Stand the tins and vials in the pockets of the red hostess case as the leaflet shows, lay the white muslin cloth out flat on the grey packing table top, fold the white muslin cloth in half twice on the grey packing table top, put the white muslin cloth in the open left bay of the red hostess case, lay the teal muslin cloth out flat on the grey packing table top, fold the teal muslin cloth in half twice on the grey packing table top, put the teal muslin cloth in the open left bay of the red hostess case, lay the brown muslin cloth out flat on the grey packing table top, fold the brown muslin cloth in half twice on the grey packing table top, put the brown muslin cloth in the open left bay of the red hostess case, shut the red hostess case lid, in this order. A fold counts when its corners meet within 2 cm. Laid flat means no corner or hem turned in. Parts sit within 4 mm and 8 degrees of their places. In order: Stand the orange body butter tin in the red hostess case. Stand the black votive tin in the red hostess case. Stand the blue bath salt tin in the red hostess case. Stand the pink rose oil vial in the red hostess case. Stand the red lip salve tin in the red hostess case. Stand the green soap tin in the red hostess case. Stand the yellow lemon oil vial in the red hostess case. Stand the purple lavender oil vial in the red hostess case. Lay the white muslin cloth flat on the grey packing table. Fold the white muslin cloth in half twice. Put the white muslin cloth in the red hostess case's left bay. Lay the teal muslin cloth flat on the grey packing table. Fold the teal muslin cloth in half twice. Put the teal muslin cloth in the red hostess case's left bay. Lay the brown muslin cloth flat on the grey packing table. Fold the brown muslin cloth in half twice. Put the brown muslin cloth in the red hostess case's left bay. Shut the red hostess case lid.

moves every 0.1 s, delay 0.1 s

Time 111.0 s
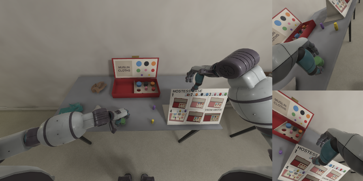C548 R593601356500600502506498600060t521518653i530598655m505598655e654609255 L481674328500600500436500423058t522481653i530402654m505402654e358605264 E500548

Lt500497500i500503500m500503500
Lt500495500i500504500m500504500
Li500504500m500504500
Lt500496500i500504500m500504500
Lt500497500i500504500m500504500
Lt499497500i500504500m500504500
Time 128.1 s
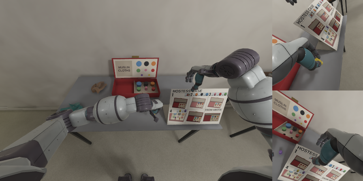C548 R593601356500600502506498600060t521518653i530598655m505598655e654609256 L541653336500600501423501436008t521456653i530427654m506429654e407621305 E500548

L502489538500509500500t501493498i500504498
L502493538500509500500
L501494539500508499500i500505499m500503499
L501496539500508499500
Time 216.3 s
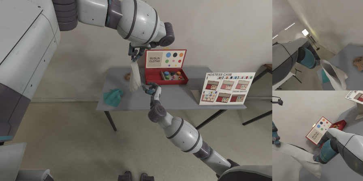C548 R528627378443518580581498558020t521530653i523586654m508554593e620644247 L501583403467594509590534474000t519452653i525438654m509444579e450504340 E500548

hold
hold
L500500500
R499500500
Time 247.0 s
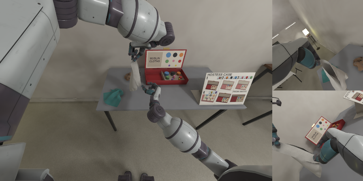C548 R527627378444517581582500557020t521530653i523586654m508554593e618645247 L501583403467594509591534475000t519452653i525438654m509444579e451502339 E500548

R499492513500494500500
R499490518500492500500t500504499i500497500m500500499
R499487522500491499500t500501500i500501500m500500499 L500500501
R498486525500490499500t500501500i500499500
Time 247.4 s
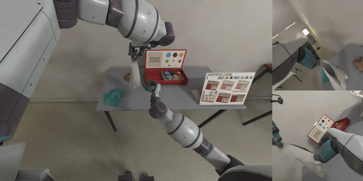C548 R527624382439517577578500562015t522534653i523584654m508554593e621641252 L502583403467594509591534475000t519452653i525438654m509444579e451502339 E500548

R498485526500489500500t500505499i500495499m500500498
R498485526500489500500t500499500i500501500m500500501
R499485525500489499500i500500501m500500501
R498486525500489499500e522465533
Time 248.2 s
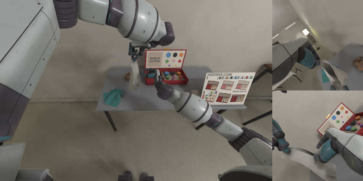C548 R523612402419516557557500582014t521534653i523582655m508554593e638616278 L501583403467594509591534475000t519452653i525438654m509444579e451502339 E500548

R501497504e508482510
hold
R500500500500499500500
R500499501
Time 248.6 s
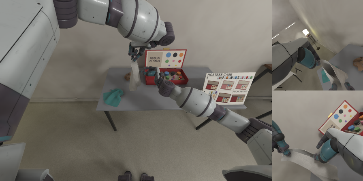C548 R523611405417517553554500584014t521534653i523582655m508554593e642607283 L501583403467594509591534475000t519452653i525438654m509444579e451502339 E500548

hold
hold
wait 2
R501500500
R501501500
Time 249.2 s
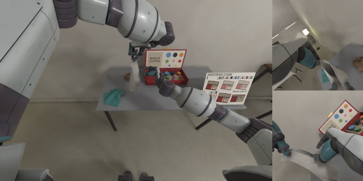C548 R523610406417517552553500585014t521534653i523582655m508554593e642607283 L501583403467594509591534475000t519452653i525438654m509444579e451502339 E500548

hold
hold
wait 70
R498500501
R495501502
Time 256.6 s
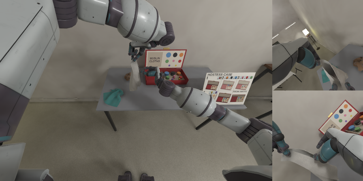C548 R524611406417517552553500585014t521534653i523582655m508554593e642607283 L501583403467594509591534475000t519452653i525438654m509444579e451502339 E500548

R493501504
R491502505
R488502507
R487502507
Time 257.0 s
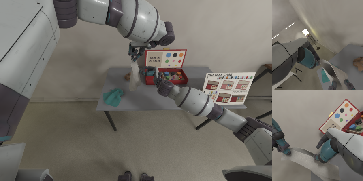C548 R521611407416517552553500585014t521534653i523582655m508554593e639608285 L501583403467594509591534475000t519452653i525438654m509444579e451502339 E500548

R488502506
R491502505
R494502504
R495501502
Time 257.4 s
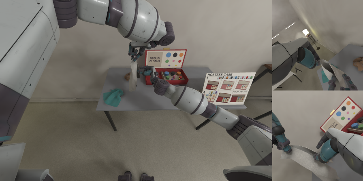C548 R516612410417517552553500585014t521534653i523582655m508554593e635610289 L501583403467594509591534475000t519452653i525438654m509444579e451502339 E500548

hold
hold
hold
hold
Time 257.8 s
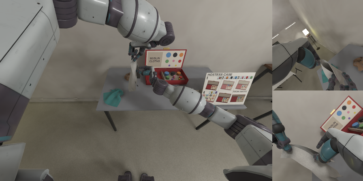C548 R515612410417517552553500585014t521534653i523582655m508554593e634611289 L501583403467594509591534475000t519452653i525438654m509444579e451502339 E500548

hold
hold
hold
hold
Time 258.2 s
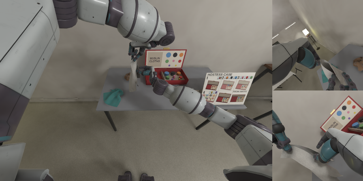C548 R515612410417517552553500585014t521534653i523582655m508554593e634611289 L501583403467594509591534475000t519452653i525438654m509444579e451502339 E500548

hold
hold
hold
hold
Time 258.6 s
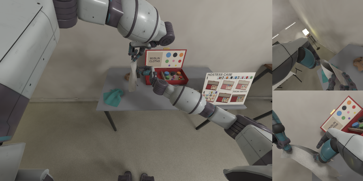C548 R515612410417517552553500585014t521534653i523582655m508554593e634611289 L501583403467594509591534475000t519452653i525438654m509444579e451502339 E500548

hold
hold
hold
hold
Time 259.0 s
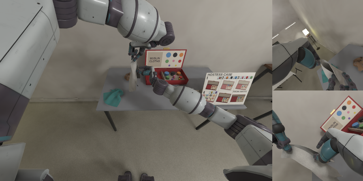C548 R515612410417517552553500585014t521534653i523582655m508554593e634611289 L501583403467594509591534475000t519452653i525438654m509444579e451502339 E500548

hold
hold
hold
hold
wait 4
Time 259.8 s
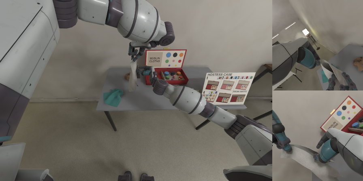C548 R515612410417517552553500585014t521534653i523582655m508554593e634611289 L501583403467594509591534475000t519452653i525438654m509444579e451502339 E500548

hold
hold
hold
hold
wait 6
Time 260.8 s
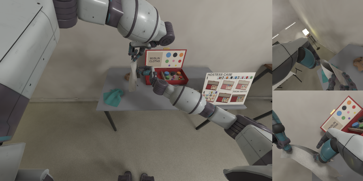C548 R515612410417517552553500585014t521534653i523582655m508554593e634611289 L501583403467594509591534475000t519452653i525438654m509444579e451502339 E500548

hold
hold
hold
hold
R500502500
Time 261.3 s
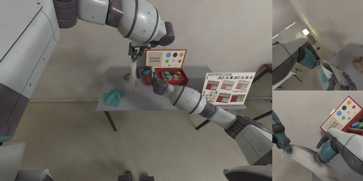C548 R515612410417517552553500585014t521534653i523582655m508554593e634611289 L501583403467594509591534475000t519452653i525438654m509444579e451502339 E500548

R500505500
R501509500
R501512500
R501514500
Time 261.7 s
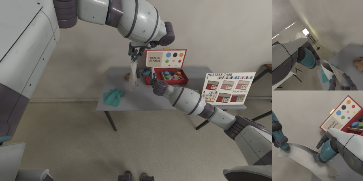C548 R515615410417517552553500585014t521534653i523582655m508554593e634612289 L501583403467594509591534475000t519452653i525438654m509444579e451502339 E500548

R501516500
R501517499
R501516499
R501513500
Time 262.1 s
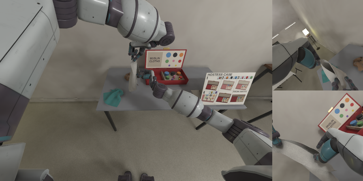C548 R515621410417517552553500585014t521534653i523582655m508554593e632615286 L501583403467594509591534475000t519452653i525438654m509444579e451502339 E500548

R501512500
R501509499
R501506499
hold
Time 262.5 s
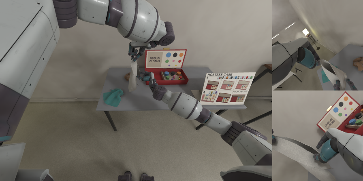C548 R516626410417517552553500585014t521534653i523582655m508554593e631618284 L501583403467594509591534475000t519452653i525438654m509444579e451502339 E500548

R500501500
hold
hold
hold
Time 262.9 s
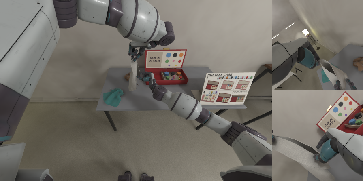C548 R516627410417517552553500585014t521534653i523582655m508554593e631618284 L501583403467594509591534475000t519452653i525438654m509444579e451502339 E500548

hold
hold
hold
hold
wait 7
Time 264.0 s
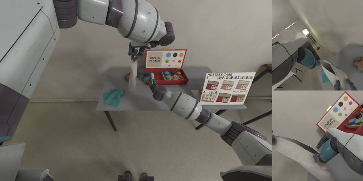C548 R516627410417517552553500585014t521534653i523582655m508554593e631618284 L501583403467594509591534475000t519452653i525438654m509444579e451502339 E500548

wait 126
Rt500502500i500496499
Rt500504500i501493499
Rt500504500
Rt500504500i500496500
Rt500503500i500497500
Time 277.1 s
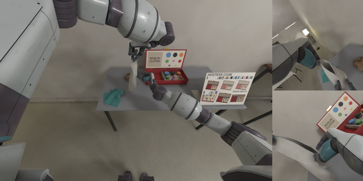C548 R516627410417517552553500585007t522538653i524576654m508554593e631618284 L501583403467594509591534475000t519452653i525438654m509444579e451502339 E500548

Rt500503500i500497500
Rt499504500i500496500
hold
Rt500504500i501497500
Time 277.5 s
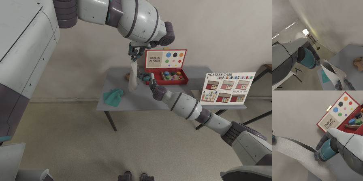C548 R516627410417517552553500585002t522541653i524573655m508554593e631618284 L501583403467594509591534475000t519452653i525438654m509444579e451502339 E500548

Rt500504500i500496500
Rt500504500
Rt500504500i500496500
Rt500504500i500496500
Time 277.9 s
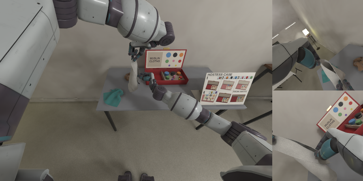C548 R516627410417517552553500585000t521546653i525569655m508554593e631618284 L501583403467594509591534475000t519452653i525438654m509444579e451502339 E500548

Rt500504500i501496500
Rt500505500i501494499
Rt500507499i501494498
Rt500505499i500497499
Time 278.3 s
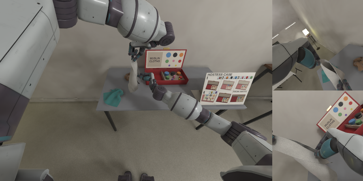C548 R516627410417517552553500585000t521547654i525567656m508554593e631618284 L501583403467594509591534475000t519452653i525438654m509444579e451502339 E500548

Rt501514496i502487496m500500498
Rt503522492i504477492m500499496
Rt504528489i505472488
Rt504529488i505473488m500500496
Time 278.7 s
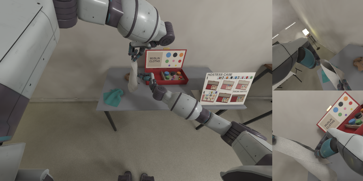C548 R516627410417517552553500585000t521548654i525565655m508554590e631618284 L501583403467594509591534475000t519452653i525438654m509444579e451502339 E500548

Rm500500496
Rm500500496
Rm500500496
Rm501500496
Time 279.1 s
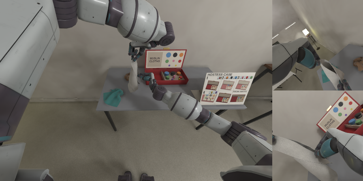C548 R516627410417517552553500585000t521549654i525566655m508554585e631618284 L501583403467594509591534475000t519452653i525438654m509444579e451502339 E500548

Rm501500496
Rm500500497
Rm500501498
Rm500501498
Rm500502498
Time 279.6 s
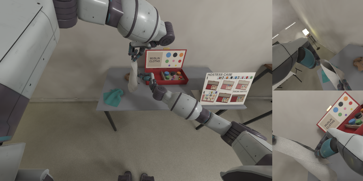C548 R516627410417517552553500585000t521549654i525566655m509555580e631618284 L501583403467594509591534475000t519452653i525438654m509444579e451502339 E500548

R500500500500499499500 L499500500
R501500501501498499500 L498500499500502500500
R503499502501496499500 L497500499501505500500
R503498502501494499500 L497501499501507500500
R504497502502492498500 L496501499501508500500
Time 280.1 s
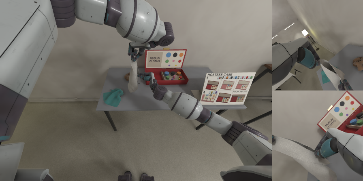C548 R516627410416517551551499586000t521549654i525566655m509556578e632617284 L501583403467594510590534473000t519452653i525438654m509444579e449502339 E500548

R505497501503491497500e513480507 L495502499502510501500
R506497502503491497500e515475509 L494503500502511500500
R505497503502491497500e513475510 L495502500502510500500
R505498502502491496500e511477509 L495502500502510500500
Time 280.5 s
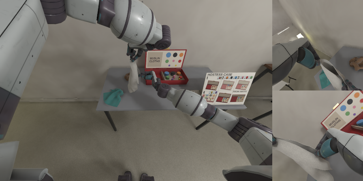C548 R518625411410519540540493592000t521549654i525566655m509556578e637610287 L499584403469593518585536460000t519452653i525438654m509444579e444499338 E500548

R505497502502491496500e510479508 L495503499502511500500
R506496502502491495500t504528489e509481507 L494503499502511500500
R506496502502491495500e507483506 L494503499503510499500
R506495502503491495500e506486505 L495502500503510499500
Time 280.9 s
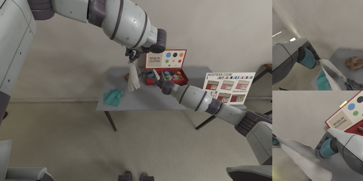C548 R520624411407523529527488596000t520549654i525566655m509556578e641601290 L497585403471593525577538449000t519452653i525438654m509444579e438497336 E500548

R506494502503491495500e504489504 L495502500502510499500e485493494
R506495502503492494500e504491504 L495504500502511500500
R506493502503493494500 L495503500503511499500
R506493502503493493500 L495504500503510499500
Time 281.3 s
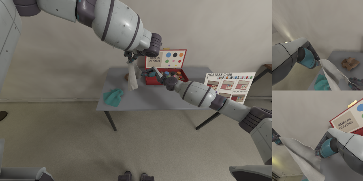C548 R522622412406529518514482597000t520550654i525566655m509556578e643596292 L495586404477592532569539439000t518452653i526439654m509444579e431494334 E500548

R506492502504494493500 L495503500503510499500
R506491501505495493500e506482505 L495503501503510499500
R507492500505496492500e508477505 L496504500503511499500
R507489501505498492500e509474506 L496503501503511499500
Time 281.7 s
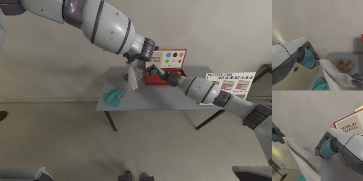C548 R524620412408536512504477597000t520550654i525566655m509556578e645591293 L493587404482591538560541431000t518452653i526439654m509444579e424494332 E500548

R506490499504499491500e509471506 L496504500502510499500e478506495
R505492499504499491500e509466507 L495506500502510498500e472516497
R505488500505500491500 L496504501504511498500e472516496
R504491499504500491500 L495505501504511498500
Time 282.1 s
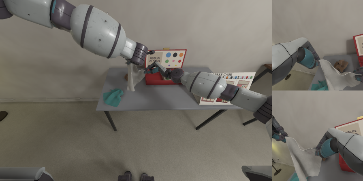C548 R528615412413548513498469595000t520550654i525565655m509556578e649579296 L492589404491589544548543424000t518452653i526439654m509444579e414496330 E500548

R505491499504501491500 L496505502503510498500e474515495
R504490498504501491500 L497504502503510497500e469521494
R504490498503502490500 L496506502503510497500e470520493
R504491499503502490500 L495506502503511497500
